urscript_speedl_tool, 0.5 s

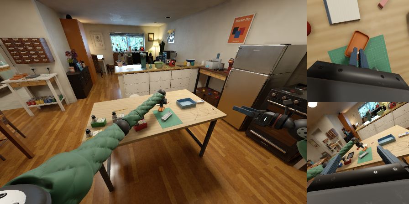R 459 300 453, -51 7 86, 83 29 47, 110. L 90 617 970, 7 92 38, 98 0 -18, 6. Camera 1473, 0 50 87, 100 0 0

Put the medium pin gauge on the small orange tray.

speedl(in_tool([0.000, 0.001, 0.001, 0.00, 0.00, 0.00]), a=5) # right
rq_move(0) # right
speedl(in_tool([0.035, 0.000, 0.056, 0.00, 0.00, 0.00]), a=5) # left
rq_move(239) # left
